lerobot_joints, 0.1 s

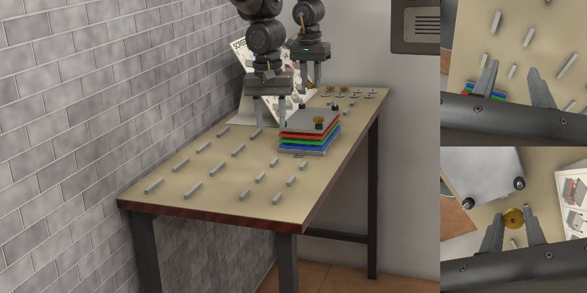R joints 94 16 -110 106 -71 -1 -93, 473 -122 143, 0 0 -100, 100 3 0, 29. L joints 102 32 -125 128 -60 -9 111, 401 234 142, 0 0 -100, 94 35 0, 44. Torso joints 805. Base. Camera -280 1343 569, 57 -75 -35, -81 -58 -9
{"right_j1.pos": 94.3, "right_j2.pos": 16.5, "right_j3.pos": -110.2, "right_j4.pos": 106.3, "right_j5.pos": -70.8, "right_j6.pos": -1.4, "right_j7.pos": -93.0, "right_grip.pos": 26, "left_j1.pos": 102.4, "left_j2.pos": 31.6, "left_j3.pos": -125.5, "left_j4.pos": 128.1, "left_j5.pos": -60.4, "left_j6.pos": -8.6, "left_j7.pos": 111.2, "left_grip.pos": 40, "t1.pos": 805.0, "forward.pos": 0.0, "left.pos": 0.0, "turn_left.pos": 0.0}

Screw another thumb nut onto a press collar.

{"right_j1.pos": 94.7, "right_j2.pos": 6.1, "right_j3.pos": -110.2, "right_j4.pos": 100.8, "right_j5.pos": -69.9, "right_j6.pos": 0.8, "right_j7.pos": -87.9, "right_grip.pos": 21, "left_j1.pos": 102.8, "left_j2.pos": 31.8, "left_j3.pos": -125.4, "left_j4.pos": 128.4, "left_j5.pos": -60.5, "left_j6.pos": -8.2, "left_j7.pos": 111.4, "left_grip.pos": 40, "t1.pos": 801.9, "forward.pos": 0.0, "left.pos": 0.0, "turn_left.pos": 0.0}
